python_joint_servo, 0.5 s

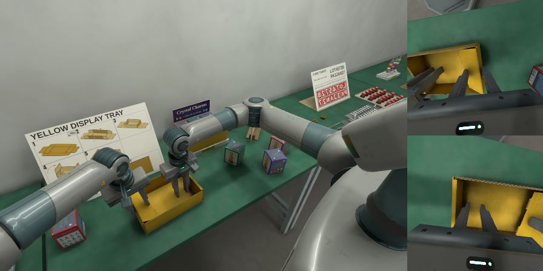R joints 81 20 -87 103 -98 92 -87, 555 -22 815, 0 0 -100, 17 98 0, 30. L joints 96 40 -101 113 -90 71 -118, 579 141 860, 10 -18 -98, 18 97 -15, 41. Torso joints 612. Base. Camera 114 292 1503, 56 -56 -61, -70 -71 0
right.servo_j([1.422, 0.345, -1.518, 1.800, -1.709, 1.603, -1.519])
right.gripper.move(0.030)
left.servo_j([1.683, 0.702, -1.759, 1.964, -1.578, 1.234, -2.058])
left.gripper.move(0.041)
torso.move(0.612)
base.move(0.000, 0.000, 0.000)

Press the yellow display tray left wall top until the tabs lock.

right.servo_j([1.515, 0.193, -1.423, 1.379, -1.441, 1.739, -1.759])
right.gripper.move(0.000)
left.servo_j([1.705, 0.622, -1.892, 2.147, -1.988, 1.349, -1.694])
left.gripper.move(0.024)
torso.move(0.613)
